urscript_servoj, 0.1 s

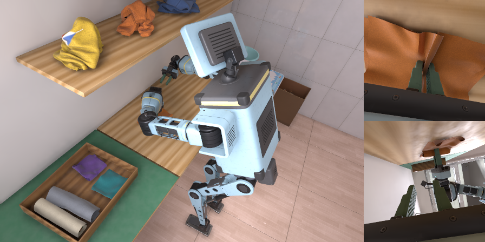R joints 91 20 -19 13 -87 107 -110, 615 -249 121, -13 94 -31, -99 -13 -1, 33. L joints 95 6 -87 71 69 -84 57, 523 -11 13, 0 0 -100, -16 -99 0, 9. Torso joints 400. Base. Camera -134 970 1149, 31 -65 -69, -85 -51 10
servoj([1.5941, 0.3430, -0.3323, 0.2240, -1.5212, 1.8706, -1.9272]) # right
rq_move(179) # right
servoj([1.6613, 0.1001, -1.5231, 1.2409, 1.2070, -1.4577, 0.9906]) # left
rq_move(234) # left
set_torso([0.400])
set_base([0.000, 0.000, 0.0000])

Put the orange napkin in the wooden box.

servoj([1.6107, 0.3376, -0.3376, 0.1904, -1.5267, 1.8708, -1.9448]) # right
servoj([1.6549, 0.0903, -1.5221, 1.2223, 1.2133, -1.4543, 0.9813]) # left
rq_move(245) # left
set_base([0.000, 0.000, -0.0001])
